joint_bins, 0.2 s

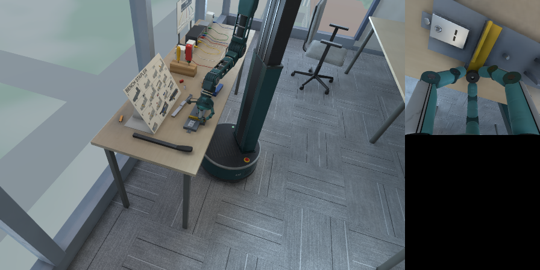R joints -43 1 80 8 -41 167, 337 258 44, 0 0 -100, -62 -79 0, 27, tips 0 -22 153, 18 11 152, -19 11 153. Torso joints 838. Base. Camera 635 1296 1024, -19 -66 -72, -98 21 7

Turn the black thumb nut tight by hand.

136 129 128 161 119 75 48 128 128 128 129 129 128 128 128 128 128 128 128 128
